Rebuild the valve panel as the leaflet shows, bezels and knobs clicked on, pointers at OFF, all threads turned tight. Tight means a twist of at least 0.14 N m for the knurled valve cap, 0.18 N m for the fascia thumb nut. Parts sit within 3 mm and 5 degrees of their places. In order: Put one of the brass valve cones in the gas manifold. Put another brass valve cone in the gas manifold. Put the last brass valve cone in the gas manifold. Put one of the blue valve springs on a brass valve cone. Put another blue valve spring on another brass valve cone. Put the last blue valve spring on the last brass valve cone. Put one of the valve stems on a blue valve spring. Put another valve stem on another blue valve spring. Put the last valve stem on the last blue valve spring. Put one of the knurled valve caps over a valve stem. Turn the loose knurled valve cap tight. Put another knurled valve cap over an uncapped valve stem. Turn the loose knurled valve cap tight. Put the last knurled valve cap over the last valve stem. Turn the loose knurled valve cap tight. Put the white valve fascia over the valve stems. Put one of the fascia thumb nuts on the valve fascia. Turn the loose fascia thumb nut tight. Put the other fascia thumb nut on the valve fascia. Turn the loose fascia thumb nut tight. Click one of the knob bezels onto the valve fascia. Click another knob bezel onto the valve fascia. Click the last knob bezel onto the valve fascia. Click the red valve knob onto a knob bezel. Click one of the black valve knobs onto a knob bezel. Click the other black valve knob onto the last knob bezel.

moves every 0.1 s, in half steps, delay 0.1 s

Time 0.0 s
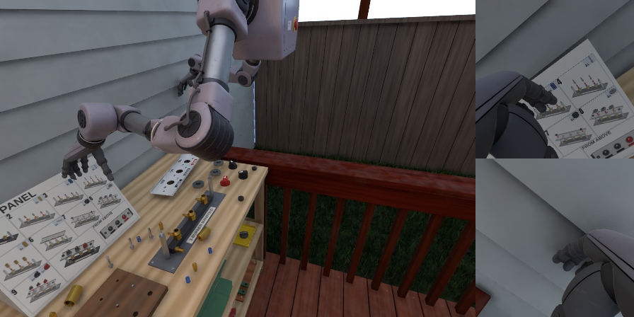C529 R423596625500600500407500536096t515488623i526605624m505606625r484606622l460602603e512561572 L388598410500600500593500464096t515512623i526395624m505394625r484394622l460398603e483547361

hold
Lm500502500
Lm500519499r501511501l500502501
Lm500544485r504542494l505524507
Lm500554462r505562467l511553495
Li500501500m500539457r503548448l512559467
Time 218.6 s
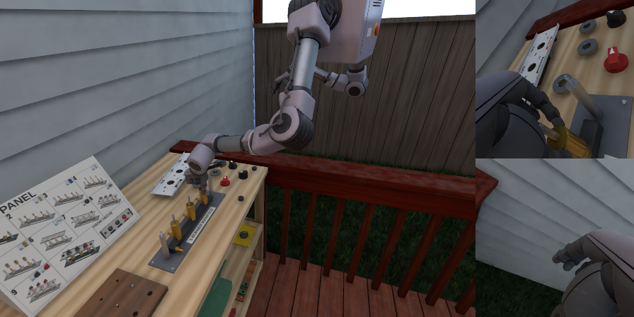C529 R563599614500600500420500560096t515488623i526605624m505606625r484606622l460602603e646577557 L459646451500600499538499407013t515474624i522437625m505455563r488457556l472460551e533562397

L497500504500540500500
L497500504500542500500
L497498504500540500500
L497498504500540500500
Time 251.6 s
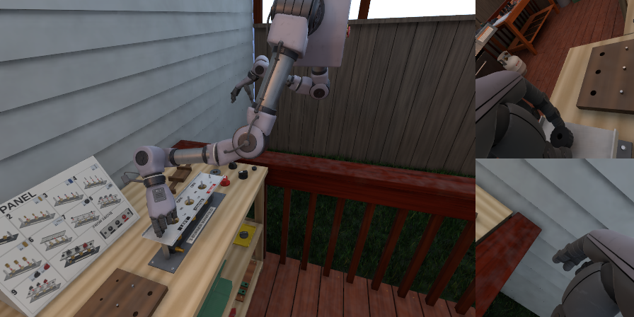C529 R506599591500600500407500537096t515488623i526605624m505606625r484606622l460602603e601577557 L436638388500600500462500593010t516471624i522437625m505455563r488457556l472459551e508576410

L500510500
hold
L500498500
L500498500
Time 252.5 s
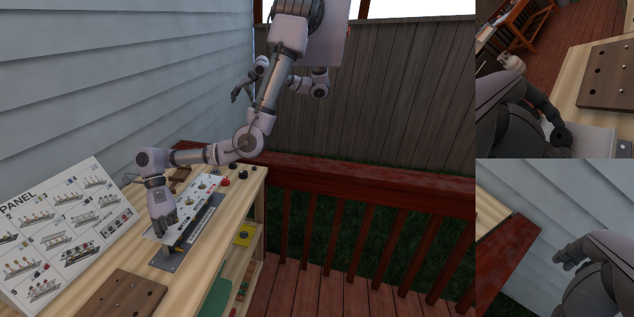C529 R506599591500600500407500537096t515488623i526605624m505606625r484606622l460602603e601577557 L436638388500600500462500593010t515471624i522437625m505455563r488457556l472459551e508576410

L500500500500538500500
L499502497500570500500
L499502497500596500500
L499500497500610500500
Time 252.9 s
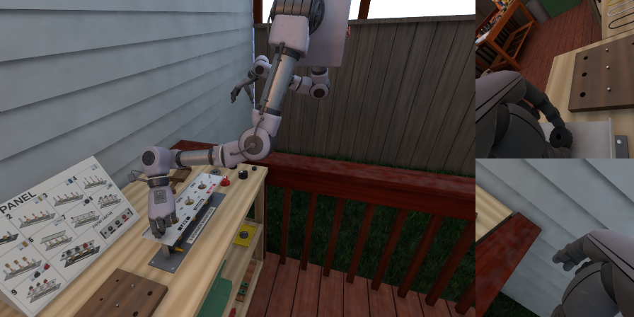C529 R506599591500600500407500537096t515488623i526605624m505606625r484606622l460602603e601577557 L436638388500600500495500600010t514471624i522437625m505455563r488457556l472459551e519578405

L497500497500616500500t504489497
L497500497500618500500
L496500498502614501500
L494500500502616501500
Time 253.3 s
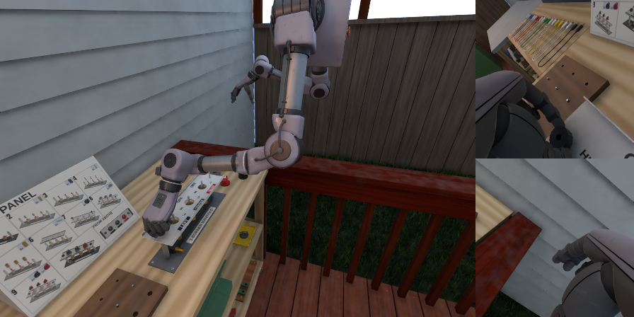C529 R506599591500600500407500537096t515488623i526605624m505606625r484606622l460602603e601577558 L436638388501600499561500579011t515472624i522437625m505455563r488457556l472459551e531575394

L494500500502614501500
L496500500504606502500
L496500500504600502500
L495500502503592499500
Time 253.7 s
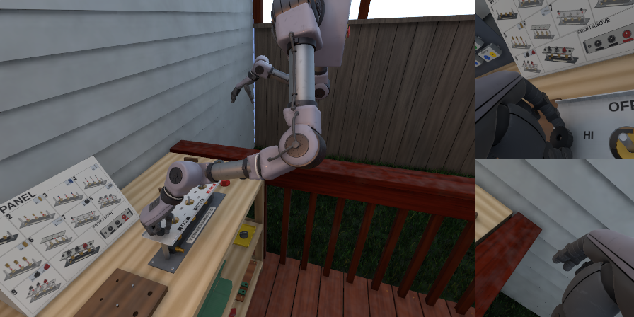C529 R506599591500600500407500537096t515488623i526605624m505606625r484606622l460602603e601577558 L435638387501600499600499503011t516472624i522437625m505455563r488457556l472459551e535562372

L497500503503586499500
L497500503503580499500
L497502503500578500500t501487497i499509497
L498502504500582500500
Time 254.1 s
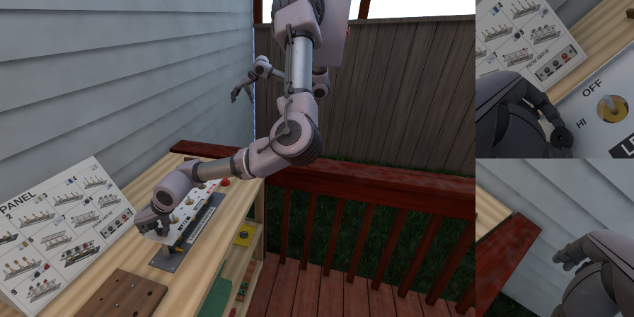C529 R506599591500600500407500537096t515488623i526605624m505606625r484606622l460602603e601577557 L435638388501600499588499452011t516472624i522438625m505455563r488457556l472459551e528555366

L498500504501584498500
L498500504501594498500
L498500506501606498500
L498500506503616497500
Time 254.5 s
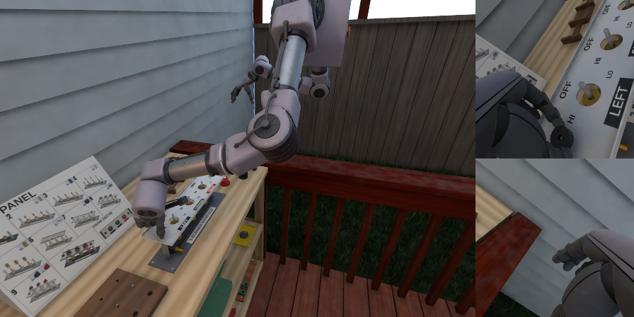C529 R506599591500600500407500537096t515488623i526605624m505606625r484606622l460602603e601577557 L434638388499600498537499407011t516472624i522437625m505455563r488457556l472459551e511555371

L500500504502616496500
L502500505499616497500
L504500506499612497500t499489497i499511497
L503498508500576496500
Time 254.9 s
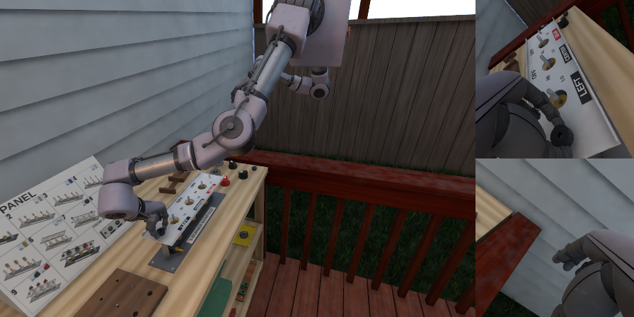C529 R506599591500600500407500537096t515488623i526605624m505606625r484606622l460602603e601577557 L434638389498600500468499405010t517470624i522436625m505455563r488457556l472459551e494558386

L502498505498534495500
L501500503497508497500
L500500504
Lt500491498i499509497
